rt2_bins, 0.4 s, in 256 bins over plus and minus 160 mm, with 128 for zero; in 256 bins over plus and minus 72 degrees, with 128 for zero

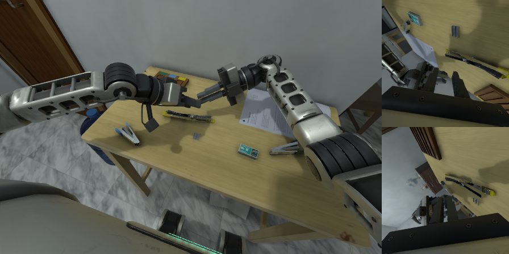R 478 102 86, -44 82 -38, -14 -48 -87, 9. L 440 123 88, 52 -59 -61, 31 80 -52, 33. Base. Head 18 52. Camera 111 23 420, 58 18 -79, 30 -95 0

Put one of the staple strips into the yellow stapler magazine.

0 123 125 123 119 86 157 235 124 148 119 115 163 149 177 128 128 128 128 128
